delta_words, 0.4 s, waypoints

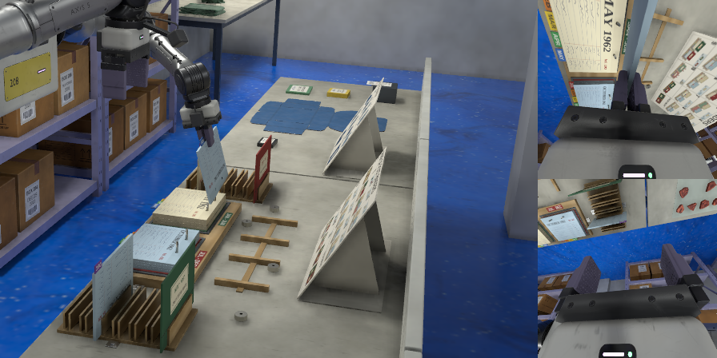R -230 322 1369, 0 100 0, -20 0 -98, 94. L -127 620 2047, 26 96 1, 95 -26 -17, 6. Base. Camera 862, 2 33 94, 100 -6 0

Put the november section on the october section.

R right 0 L left 7 down 32 near 95 ccw 3 tipright 25 close 6 B500500500
